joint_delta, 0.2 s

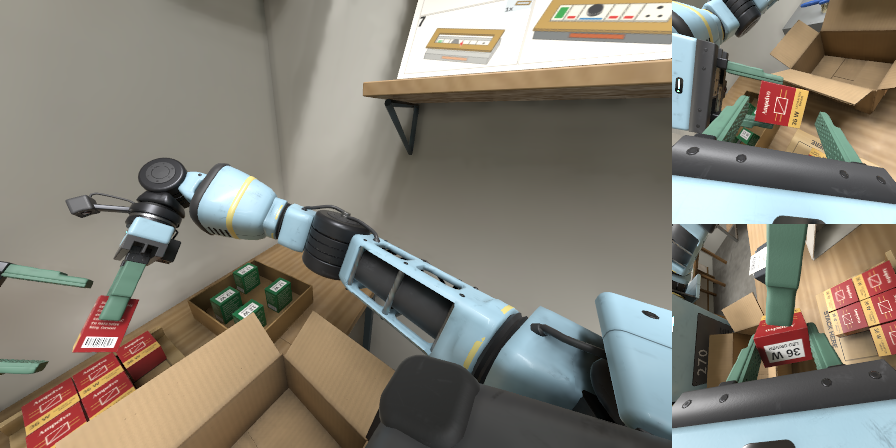R joints 118 15 -67 52 128 -101 -38, 563 -35 227, -45 64 -62, 86 13 -49, 53. L joints 119 11 -72 42 -38 99 -124, 572 12 240, -51 -74 -43, -45 66 -61, 84. Torso joints 385. Base. Camera 183 -69 469, 59 -68 -44, -75 -66 0

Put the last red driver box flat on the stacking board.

R500500500500500500500492 L488509499558493455522500 B500500500
